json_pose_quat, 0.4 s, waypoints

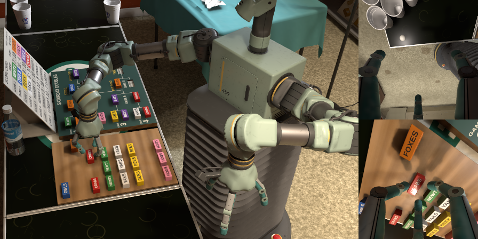R 513 -296 754, 1 0 -100, -91 43 0, 45, tips 0 -30 147, 27 15 146, -26 15 146. L 496 365 1043, 0 0 -100, 0 -100 0, 142, tips 0 82 147, 71 -41 147, -71 -41 147. Base. Camera 1122 836 1928, -52 -57 -63, -76 65 5
{"right": {"position": [0.513, -0.296, 0.754], "rotation": [0.002, -0.536, 0.844, -0.001], "gripper": 0.045, "thumb": [0.000, -0.030, 0.147], "index": [0.027, 0.015, 0.146], "middle": [-0.026, 0.015, 0.146]}, "left": {"position": [0.496, 0.365, 1.043], "rotation": [0.000, -1.000, 0.000, 0.001], "gripper": 0.142, "thumb": [0.000, 0.082, 0.147], "index": [0.071, -0.041, 0.147], "middle": [-0.071, -0.041, 0.147]}, "base": [0.000, 0.000, 0.000]}

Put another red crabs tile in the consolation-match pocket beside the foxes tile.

{"right": {"position": [0.514, -0.297, 0.731], "rotation": [0.002, -0.540, 0.842, -0.001], "gripper": 0.036, "thumb": [0.000, -0.024, 0.147], "index": [0.023, 0.013, 0.146], "middle": [-0.023, 0.013, 0.146]}, "left": {"position": [0.496, 0.365, 1.044], "rotation": [0.001, -1.000, 0.000, 0.000]}}
